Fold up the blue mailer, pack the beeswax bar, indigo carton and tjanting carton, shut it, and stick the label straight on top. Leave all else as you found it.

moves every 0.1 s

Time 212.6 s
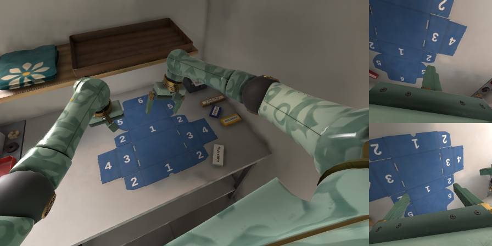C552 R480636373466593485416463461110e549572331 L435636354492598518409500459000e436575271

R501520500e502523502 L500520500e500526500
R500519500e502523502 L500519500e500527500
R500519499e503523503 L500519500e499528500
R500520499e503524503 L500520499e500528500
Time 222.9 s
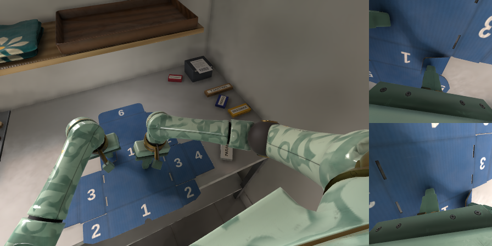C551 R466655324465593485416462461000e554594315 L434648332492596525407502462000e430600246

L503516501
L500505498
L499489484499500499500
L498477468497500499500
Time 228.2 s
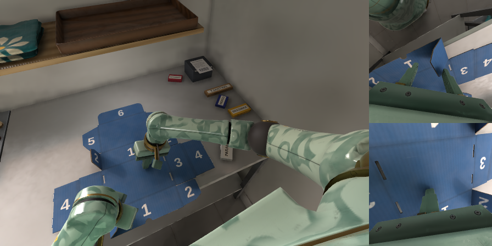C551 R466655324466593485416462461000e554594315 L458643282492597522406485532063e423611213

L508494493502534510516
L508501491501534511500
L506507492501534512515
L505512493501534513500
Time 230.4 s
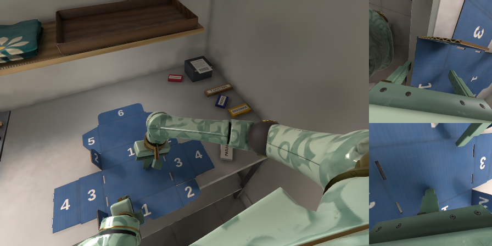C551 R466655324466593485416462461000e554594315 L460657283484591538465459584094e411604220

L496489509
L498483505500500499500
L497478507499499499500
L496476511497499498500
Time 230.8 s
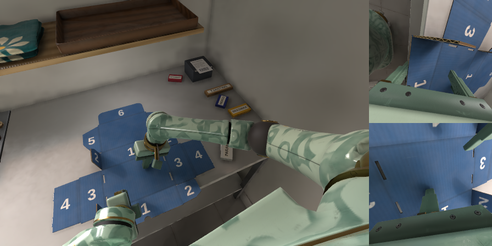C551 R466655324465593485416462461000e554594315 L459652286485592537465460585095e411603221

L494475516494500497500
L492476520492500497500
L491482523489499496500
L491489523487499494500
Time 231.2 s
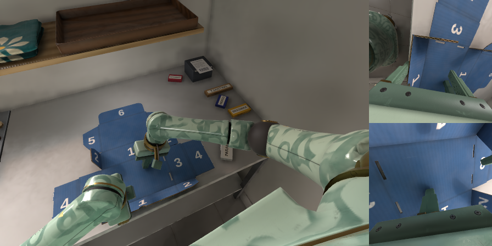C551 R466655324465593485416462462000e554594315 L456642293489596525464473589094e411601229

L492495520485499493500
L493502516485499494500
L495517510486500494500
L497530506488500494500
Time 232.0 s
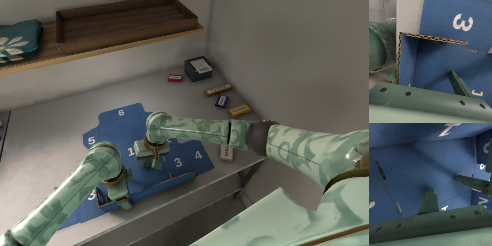C551 R466655324465593485416462462000e554594315 L453655300500600498462502592093e417599239

R510492498504500496500e508494507 L498510502501500500500
R519476499508501493500 L498510502
R527465499511502492500
R533465494511501491500
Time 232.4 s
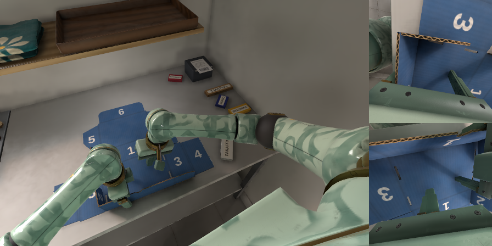C551 R473646323472596496413473459000e560590319 L453655301499600502462498592093e416600238

R537470489511501491500
R539475486511502491500
R541480481511502491500
R541485477511502491500
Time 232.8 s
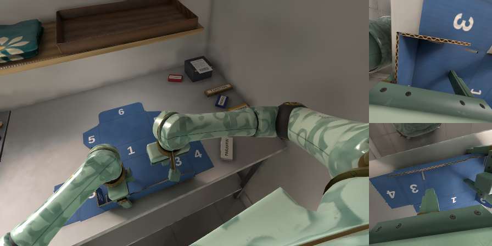C551 R488635317483598512410490458000e569585322 L453655302499600502462498592093e416600238

R540491473511502491500
R538497470511501491500
R534504467510501491500
R528511468510502491500
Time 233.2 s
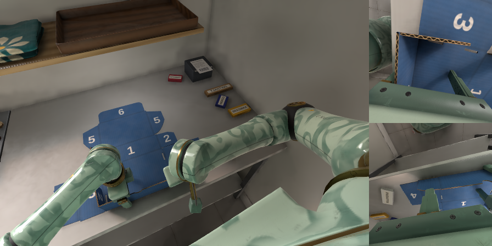C551 R504634305495596528409507460000e572585321 L453655302499600502462498592093e416600238

R517523480
R506535494
R501541502500500499500
R500539505
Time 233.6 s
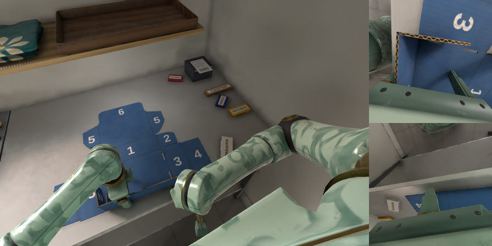C551 R508646300500594534409514462000e572591315 L453655301499600502462498592093e416600238

R500525516
R499509528
R494501534498500500500
R487500534495501499500e493485515
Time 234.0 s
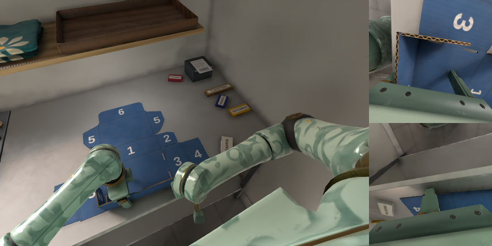C551 R507653310501594533409514461000e573589317 L453655302499600502462498592093e416600238

R478500528491501499500
R471499521489501500500
R467499510488501500500
R465499501488501501500
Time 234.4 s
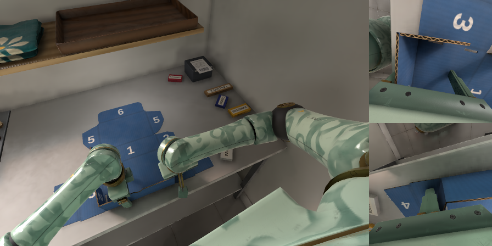C551 R498653318502598521408510461000e565586322 L453655302499600502461497592093e416600238

R467500491489501501500
R473500485490501501500
R480500480491500501500
R487500478493500501500
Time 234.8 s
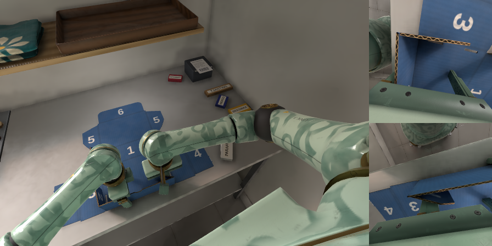C551 R485653313501600504408502461000e556587321 L453655302499600502461498592093e417600238

R493500480495500501500
R497501484
R499501488
hold
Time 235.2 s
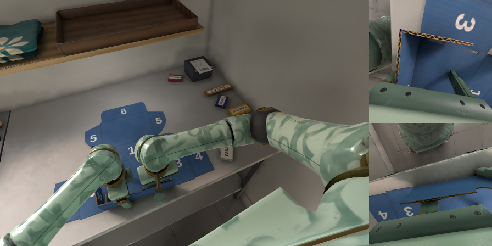C551 R483652307500600501408500462000e554588320 L453655301499600503462497593094e416600238

hold
L500508498496499499500
hold
hold
R497498518502500501500
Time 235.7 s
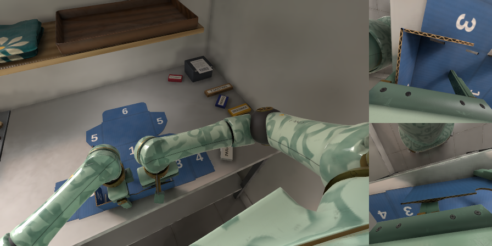C551 R483652306500600501408500461000e554588320 L453655301499600502462497593094e416600238

R495495540505501502500
R499493555507502503500
R506494554506502503500
R513495553507502503500
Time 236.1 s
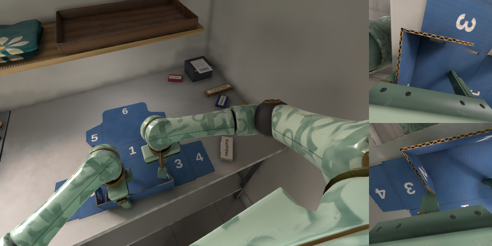C551 R484650327496599509407499464000e557585323 L453655301499600502462497593094e416600238

R518497551507502503500
R522501549507502503500
R525505548507502503500
R528509545507502503500
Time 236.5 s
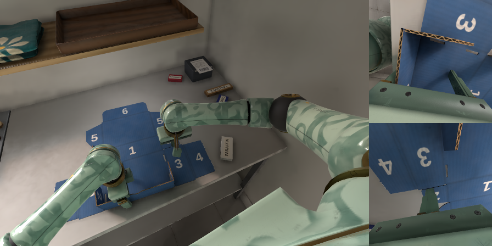C551 R492650345493598518406499466000e566582325 L453655301499600502462497593094e416600238

R527512541506501503500
R517513526504501502500
R507513510
R500511501
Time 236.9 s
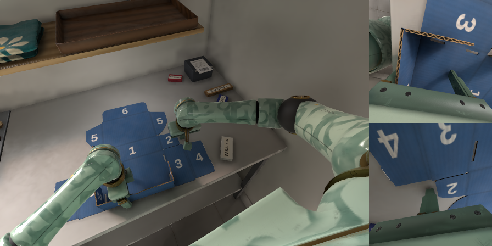C551 R500655357490597524405499467000e572582324 L453655302499600502462497593094e416600238

R499509500
hold
hold
R497506499
R495504499
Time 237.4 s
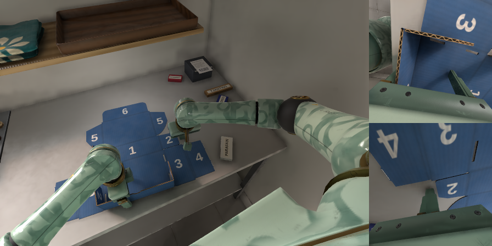C551 R500655357491596525405499467000e571582324 L453655302499600502462497593094e416600238

R492503498
R490503498
R491503498
R493502498
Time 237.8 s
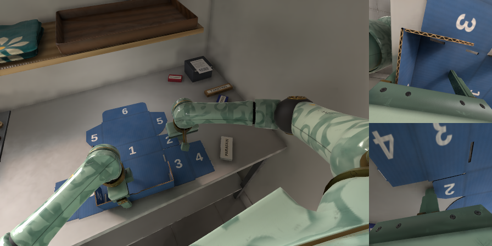C551 R498655356491597524405499467000e569582324 L453655302499600502462497593094e416600238

R495498499
R494494499
R494489498
R494486497
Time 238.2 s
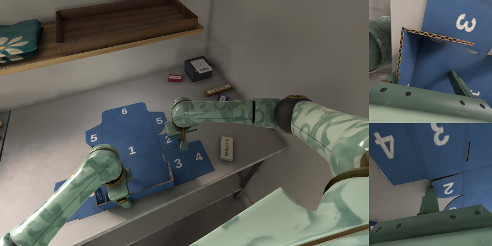C551 R497653356491596525405500468000e569582324 L453655301499600502461497592094e416600238

R492483496
R490481495
R485479494
R480479492
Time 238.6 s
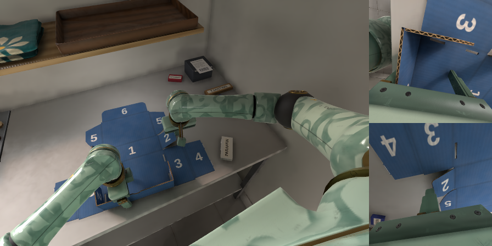C551 R494645355491596525405500468000e568579326 L453655302499600502461497592094e416600238

R474481490e482494507
R470487489
R466494487
R466500488
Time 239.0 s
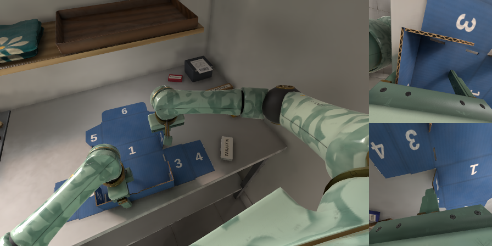C551 R483639351491597524405499468000e560578328 L453655301499600502461498592094e416599238

R468505489
R472512491
R476518493
R482522494
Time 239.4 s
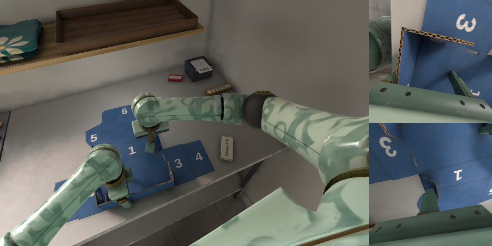C551 R471643347491597524405499468000e548581325 L453655302499600502461498592094e416599238

R488524496
R492523498
R496516499
R499503500500498500500
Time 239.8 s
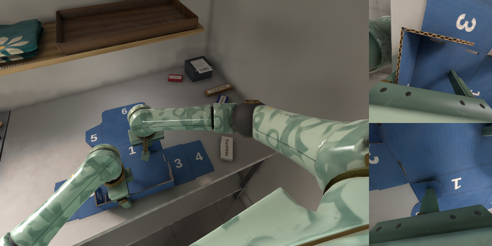C551 R468652346490597524405499467000e543584322 L453655301499600502461498592094e416600238

R501483501500488497500
R504465501500477493500
R510457503499472491500
R515460505499470491524
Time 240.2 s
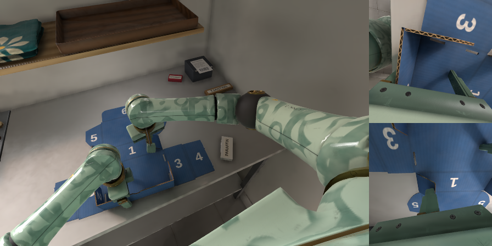C551 R470640346492597522417506444000e546579327 L453655302499600502461497592094e416600238

R515476506498467491500
R512493506497463491540
R509502506496461491523
R509503507496461492529
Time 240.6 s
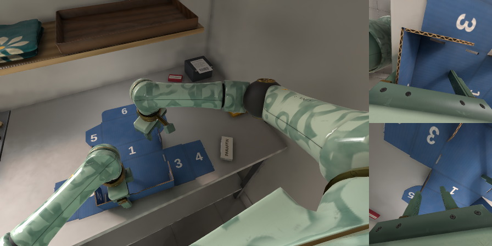C551 R475635348494599516451511414047e549574330 L453655302499600502461497592094e416600238

R509503506496461493500
R509503506496461494524
R509503505496461495500
R508505505496464496500
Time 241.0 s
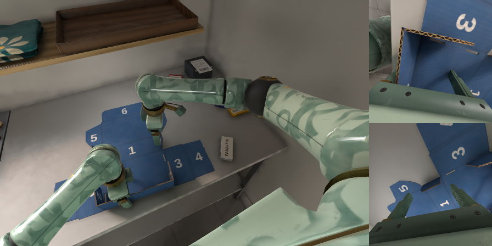C551 R478636350497600507505507400096e550573330 L453655301499600502461497592094e416600238

R505515504497477498500
R502526502499491499500
R500532500
R499530500
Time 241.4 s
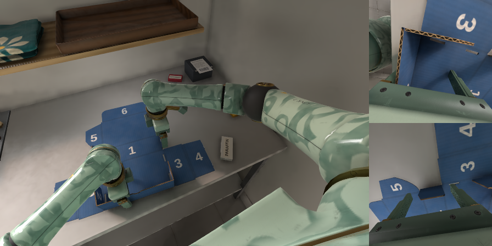C551 R480645351499600503533503406096e548577328 L453655301499600502461498592094e416600238

R500519501
hold
hold
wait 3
R499501501
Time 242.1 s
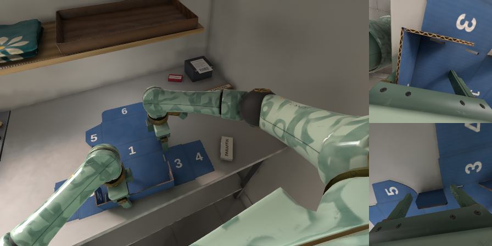C551 R480650351499600504533504406096e548579327 L453655302499600502461498592094e416599238

hold
hold
hold
R500500501500500500466
hold
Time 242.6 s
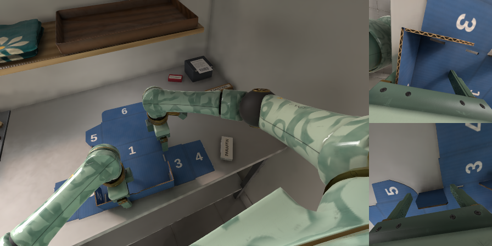C551 R480650351499600504533504406084e547579327 L453655302499600502461498592094e416599238

hold
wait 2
R499501500499500500493
R500500500503500501504
R501498500509499503500
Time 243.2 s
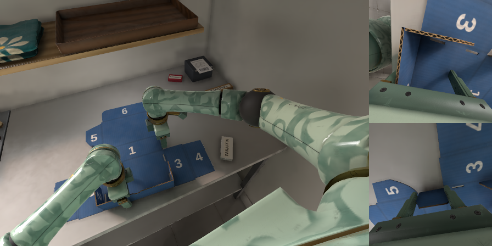C551 R480650351499600504533504406067e548579327 L453655301499600502461498592094e416600238

R502496499515499505500
R503495497517500506500
R503495496518500506500e519502498
R503496495517500506500e516503497
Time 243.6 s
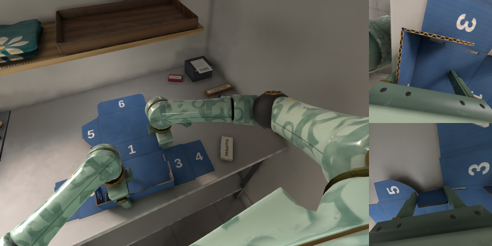C551 R481648350491596525532527409067e557580326 L453655302499600502462497592094e416599238

R502496494517500506500
R502497494518500506500
R503496491510500503510
R504494487496500499500
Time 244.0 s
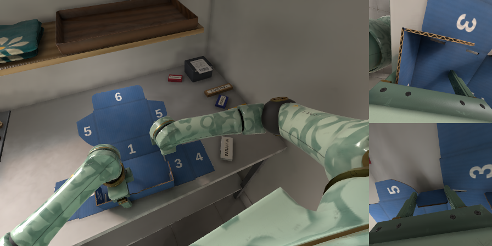C551 R482646348483586549528551419067e562584324 L453655302499600502462497592094e416600238

R504491483485499495508
R504491483481499493500
R504492482480499493500
R504492483480500493500
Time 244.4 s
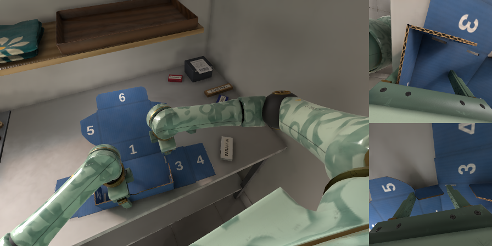C551 R483641342490595529532531410078e561580327 L453655302499600503462497592093e416600238

R504492484481500493504
R504493484482500493500
R505493482483500494500
R506495477484500495500
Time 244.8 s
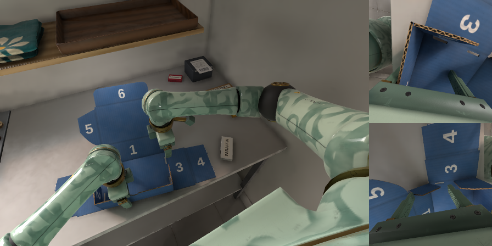C551 R485638337497600508533509406084e558576329 L453655301499600502462497592093e416600238

R507499474488499496507
R508504474493499497500
R507509478498500498503
R505513484501500500500
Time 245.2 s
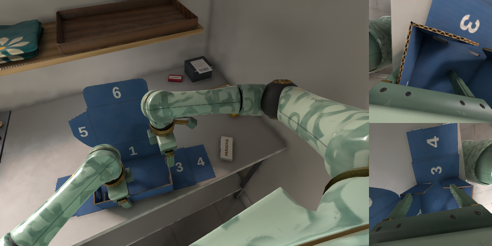C551 R487635328501600498533498406096e559575330 L453655302499600502462497592093e416600238

R503515489501500500497
R501515492
R500514495496500499492
R500514497
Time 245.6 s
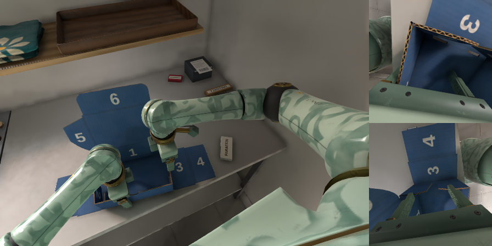C551 R487637324498600504533504406085e560576329 L453655302499600502462497592093e416600239

R500513499496500498496
hold
R500512501
hold
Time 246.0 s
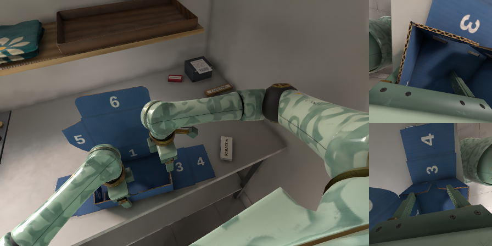C551 R487637324499600504533504406079e559577329 L453655302499600502462497592094e416600239

hold
hold
R502512501496500498497
R502512499496500498492
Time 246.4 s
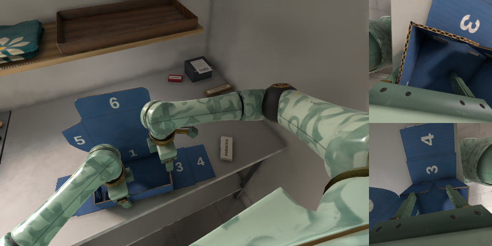C551 R487637324499600503533504406076e559577329 L453655302499600502462497592094e416600239

R502511498
R502510498497500499496
hold
R502509499
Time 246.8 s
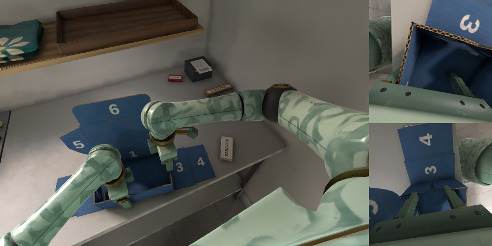C551 R487638323499600501533501406066e559577329 L453655302499600502462498592093e416600238

hold
hold
R502509498
R502509497 L499506498496501499500
R502509496 L497494498495507499500
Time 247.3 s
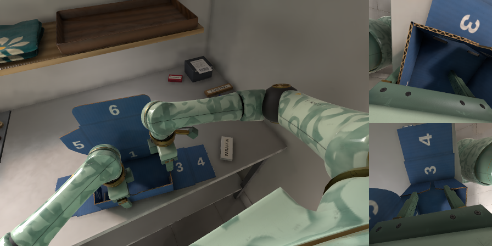C551 R487638322499600501533501406065e560577328 L453655301499600502462498592093e416600238

R502509495 L494479498494513498500
L496462500496510498500
L498453500
R503509497 L498450499499497500500
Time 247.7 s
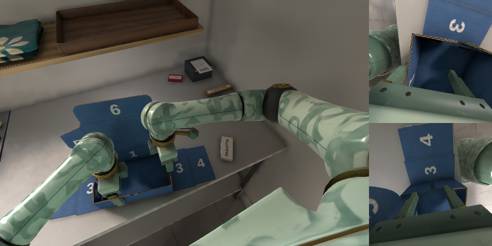C551 R488637321499600501533501406065e560577328 L452645301501600498474502596094e412594241

L494452499499491500485
L476467498499481500500
R502509498 L457483497499471500483e472485487
L446495496500466500500e473492477
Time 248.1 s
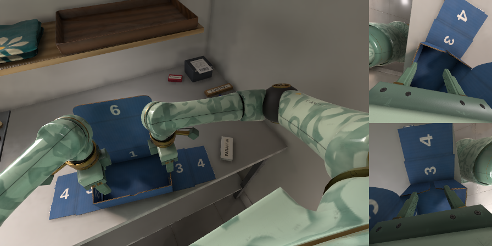C551 R488638321499600500533500406066e560577328 L445629300501600498456502590065e401586242

L444501495500465501484e476494475
L445507495500466501500
L446511495500466501484
L447516494501466500500
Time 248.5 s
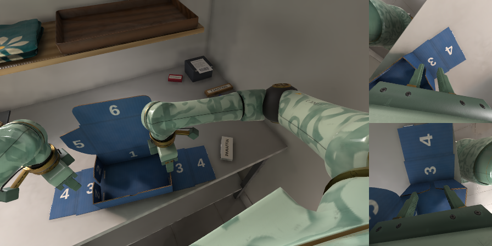C551 R488637321499600500533500406066e560577328 L419631298501600499414502552031e393583231

L450521494501466500485
L453527494500466500500
L457532494500466501484
L463538494501466501500
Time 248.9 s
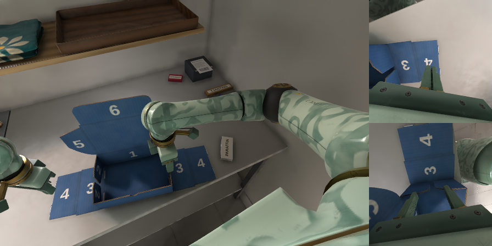C551 R488637321499600500533500406066e560577328 L399641295502600499400502504000e391584224

L471541494501468501500
L484533496500479500500
L495520499
L500511501
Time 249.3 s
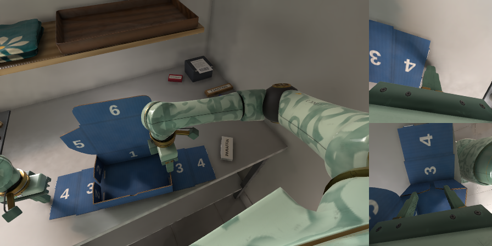C551 R488637321499600500533500406066e560577328 L391655294502600500404502473000e393588222

L501508501
L501506501
hold
hold
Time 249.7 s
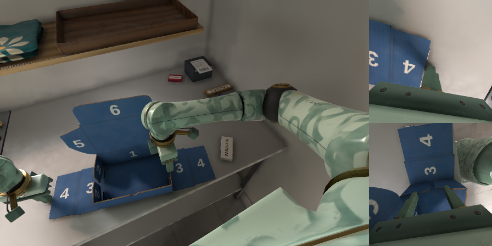C551 R488637322499600500533500406065e560577328 L390656294501600500404501474000e393589223

L500504504500502500500
L501503506501503500500
L503503508
L506503507
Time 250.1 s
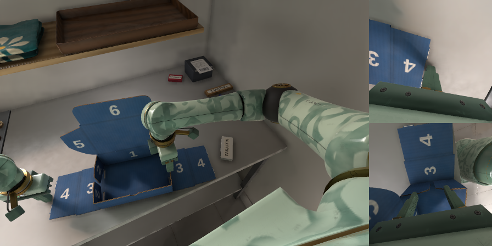C551 R488637322500600500533500406065e560577329 L391656295501600500403501476000e394588224

L508503506
L509501505
L508496504
L506490503
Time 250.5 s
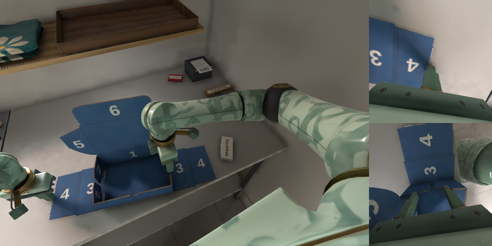C551 R488637321500600500533500406065e560577328 L392655296500600500403500476000e394589224

L508482503504501497500e497499493
L510478503507501493500
L513478504507500488500
L517481505506500483500
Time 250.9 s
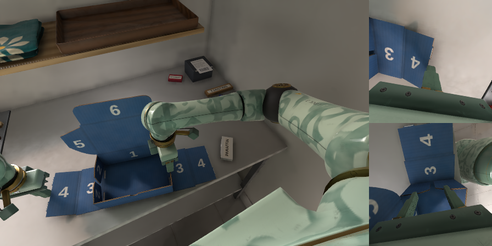C551 R488637321500600500533500406065e560577328 L394647296508599507403509476000e392587220

L522485506505501481500
L528490507505501482500
L532498508
L529506507500500498500
